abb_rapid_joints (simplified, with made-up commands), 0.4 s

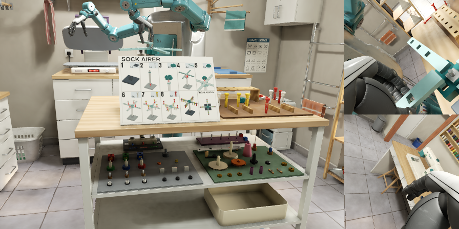R joints 14 71 32 98 74 -97 -2, 389 -551 1241, 0 0 -100, 100 0 0, 96, tips 15 -12 123, 21 106 124, 4 106 125. L joints 111 9 -105 72 135 -114 -144, 399 84 1206, -3 -5 -100, 90 -44 -1, 19, tips 15 -30 124, 24 -65 125, 7 -64 126. Torso joints 428. Base. Camera 1560 1115 1208, -78 -56 -27, -59 81 2
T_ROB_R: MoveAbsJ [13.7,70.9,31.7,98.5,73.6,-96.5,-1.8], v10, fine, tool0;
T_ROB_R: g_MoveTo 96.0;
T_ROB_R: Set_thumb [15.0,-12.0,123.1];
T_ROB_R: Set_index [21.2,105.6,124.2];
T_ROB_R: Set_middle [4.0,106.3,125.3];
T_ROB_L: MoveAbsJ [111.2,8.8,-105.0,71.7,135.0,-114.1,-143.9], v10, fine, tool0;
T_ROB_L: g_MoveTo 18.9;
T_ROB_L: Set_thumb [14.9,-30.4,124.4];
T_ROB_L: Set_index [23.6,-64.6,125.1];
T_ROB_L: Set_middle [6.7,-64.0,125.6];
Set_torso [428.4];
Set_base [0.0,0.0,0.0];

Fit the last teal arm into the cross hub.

T_ROB_L: MoveAbsJ [109.6,8.3,-105.4,71.4,134.1,-113.7,-143.9], v40, fine, tool0;
T_ROB_L: g_MoveTo 4.3;
T_ROB_L: Set_thumb [15.5,-46.3,119.5];
T_ROB_L: Set_index [22.8,-58.2,123.4];
T_ROB_L: Set_middle [5.8,-55.1,121.8];
